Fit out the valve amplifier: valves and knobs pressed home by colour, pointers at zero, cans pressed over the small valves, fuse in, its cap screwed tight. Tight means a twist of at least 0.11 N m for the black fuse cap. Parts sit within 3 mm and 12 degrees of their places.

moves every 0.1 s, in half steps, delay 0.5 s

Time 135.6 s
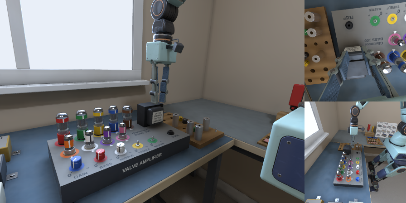C514 R511526390499600499433499426033e557397344

R559548592
R548576573
R528590547
R510584519
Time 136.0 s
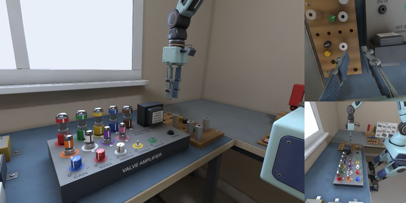C514 R526527413500600500434500425033e562403355

R502564504
R499538498
R497518499
hold
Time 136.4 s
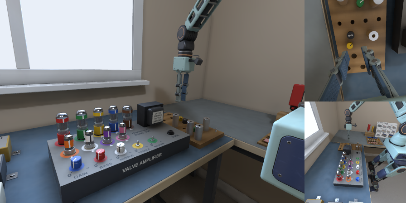C514 R540537433500600499434500425033e566414369

hold
hold
hold
R500516500
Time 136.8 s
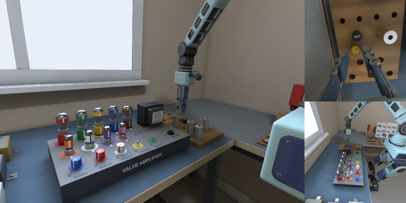C514 R541552436500600500434500425033e565423375

R500530500
R499532503
R498524501
R500516500
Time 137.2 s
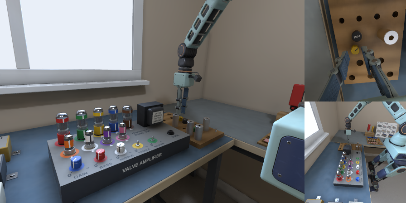C514 R541552435500600500434500425033e565423375

R500510500500500500476
hold
hold
hold
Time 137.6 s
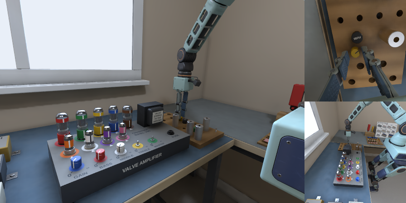C514 R541558436500600500434500425033e564427378

hold
hold
R500496500
R500478500e513488495
